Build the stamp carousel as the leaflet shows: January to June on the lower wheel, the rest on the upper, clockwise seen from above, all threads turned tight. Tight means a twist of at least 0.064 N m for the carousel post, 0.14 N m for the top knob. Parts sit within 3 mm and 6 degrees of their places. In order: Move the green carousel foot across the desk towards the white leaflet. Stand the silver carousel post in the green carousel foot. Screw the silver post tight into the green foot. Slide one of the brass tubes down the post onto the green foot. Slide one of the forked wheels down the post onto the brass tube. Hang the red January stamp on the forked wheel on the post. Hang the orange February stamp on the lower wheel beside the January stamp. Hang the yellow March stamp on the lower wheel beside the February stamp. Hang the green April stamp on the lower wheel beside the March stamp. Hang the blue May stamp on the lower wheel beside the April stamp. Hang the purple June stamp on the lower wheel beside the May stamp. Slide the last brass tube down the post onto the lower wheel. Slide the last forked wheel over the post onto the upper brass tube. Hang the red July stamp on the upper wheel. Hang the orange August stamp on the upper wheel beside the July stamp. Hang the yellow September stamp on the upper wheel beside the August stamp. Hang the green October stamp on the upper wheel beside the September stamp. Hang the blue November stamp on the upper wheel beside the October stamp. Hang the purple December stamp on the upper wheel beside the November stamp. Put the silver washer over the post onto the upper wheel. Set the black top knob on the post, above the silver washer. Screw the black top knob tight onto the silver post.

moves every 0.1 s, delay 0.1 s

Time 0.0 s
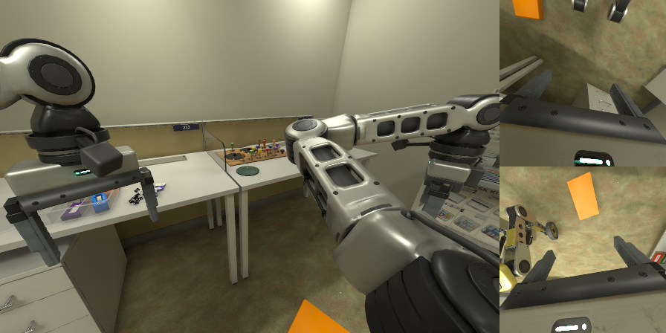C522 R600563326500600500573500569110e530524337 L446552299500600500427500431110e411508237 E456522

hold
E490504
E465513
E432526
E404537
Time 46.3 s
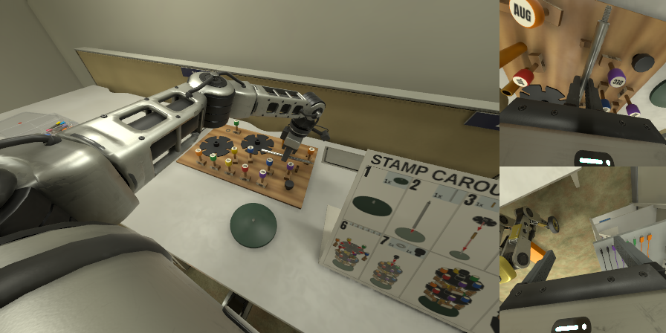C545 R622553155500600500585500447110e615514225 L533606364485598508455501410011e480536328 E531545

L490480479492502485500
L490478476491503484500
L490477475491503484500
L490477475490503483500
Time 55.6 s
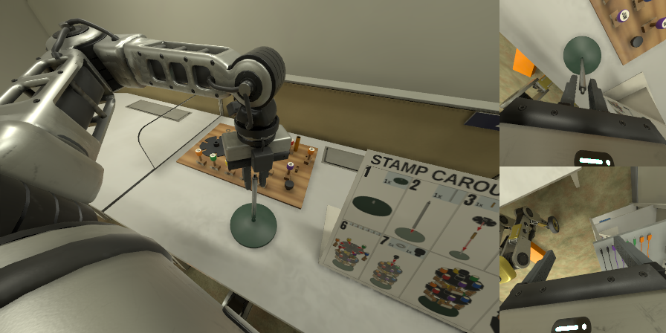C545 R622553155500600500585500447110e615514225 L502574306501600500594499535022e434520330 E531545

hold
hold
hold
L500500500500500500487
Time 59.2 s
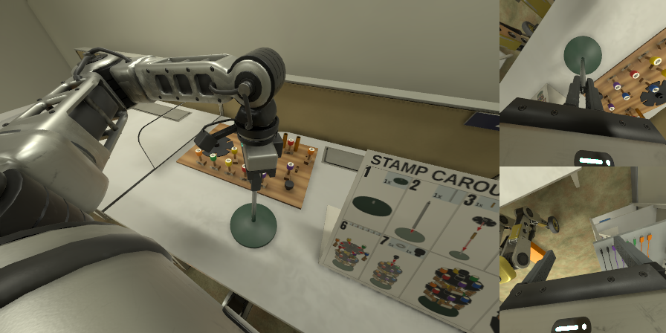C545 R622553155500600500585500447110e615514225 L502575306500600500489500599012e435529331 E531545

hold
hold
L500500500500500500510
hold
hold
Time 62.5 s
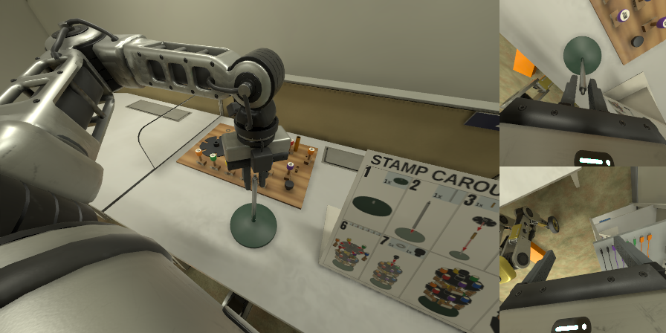C545 R622553155500600500585500447110e615514225 L502575306501600500594499534022e434520329 E531545

L500500500500479500500
hold
hold
L500500500500500500488
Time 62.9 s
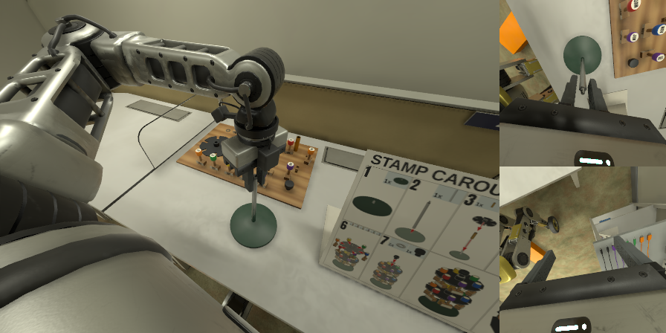C545 R622553155500600500585500447110e615514225 L502575306501600500580499560022e434519329 E531545

hold
hold
hold
L500500500500504500500
L500500500500523500497
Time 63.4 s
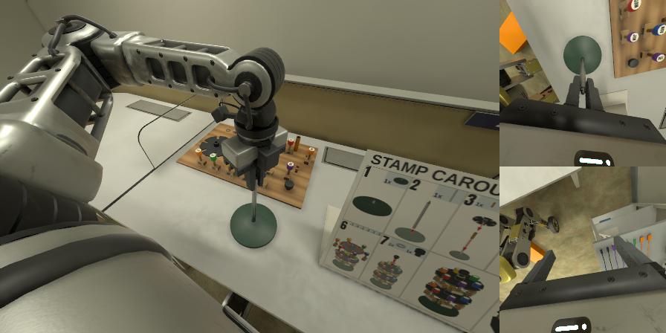C545 R622553155500600500585500447110e615514225 L502575306501600500580499560012e434519329 E531545

L500500500500543500506
L500500500501552500500
L500500500501553500500
L500500501501554500500e500503501
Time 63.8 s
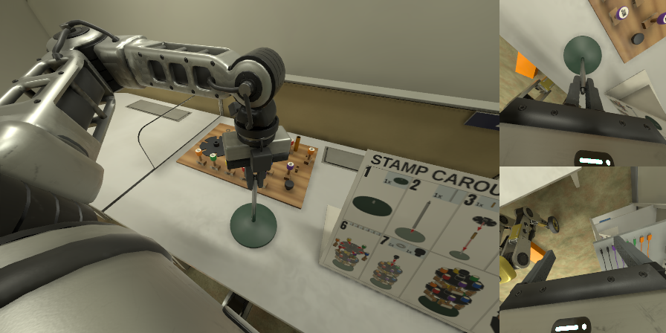C545 R622553155500600500585500447110e615514225 L502575306500600500599500511012e434520330 E531545

L500500501500554500500
L500500500501554500500
L500500500501554500500e501501500
L500500500500554500500
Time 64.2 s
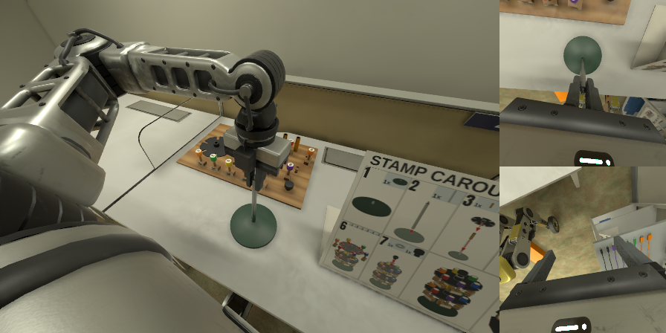C544 R622554155500600500585500447110e615515225 L502575306500600500577500436012e434523330 E531545

L500500500500554500500
L500500500500555500500
L500500500500555500500
L500500500500554500500e500501500
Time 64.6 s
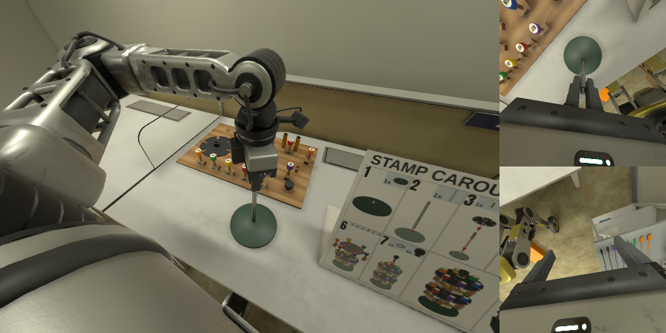C545 R622553155500600500585500447110e615514225 L502575306500600500507500400012e435524330 E531545

L500500500500554500500
L500500500500554500500
L500500500500554500500
L500500500500554500500
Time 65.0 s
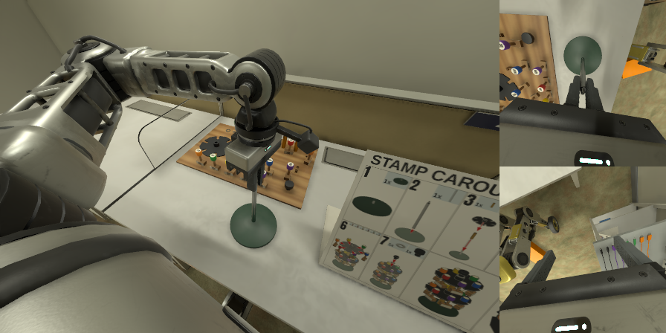C545 R622553155500600500585500447110e615514225 L502575306500600500425500433012e435526331 E531545

L500500500500554500500e500501500
L500500500500554500500
L500500500500554500500
L500500500500554500500
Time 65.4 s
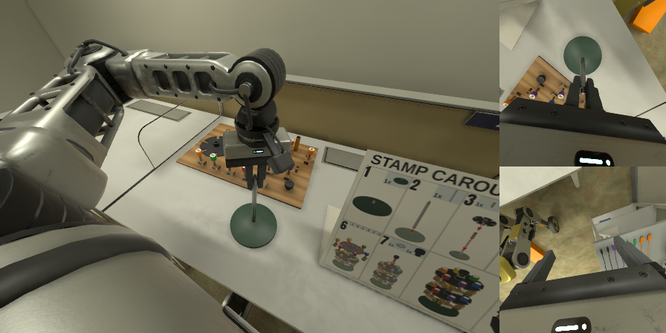C545 R622553155500600500585500447110e615514225 L502575306500600500400500498012e435527331 E531545

L500500500500554500500e500500500
L500500500500554500500
L500500500500554500500
L500500500500554500500
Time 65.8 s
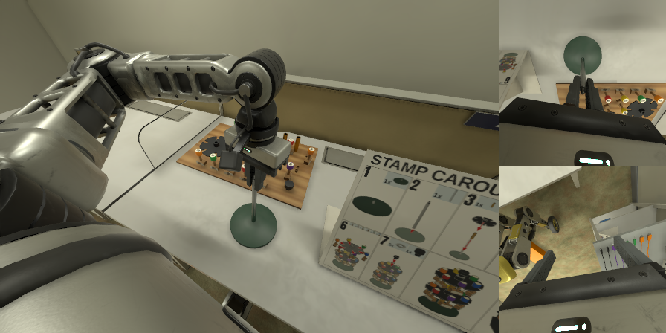C544 R622553155500600500585500447110e615514225 L502575306500600500429500571012e435528331 E531545

L500500500500551499500
L500500500500532499500
L500500500500511500500
hold
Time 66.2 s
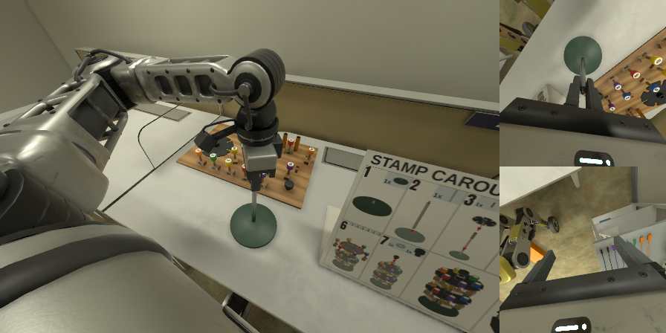C545 R622553155500600500585500447110e615514225 L502575306500600500489500599012e435530331 E531545

hold
L500500500500500500510
hold
hold
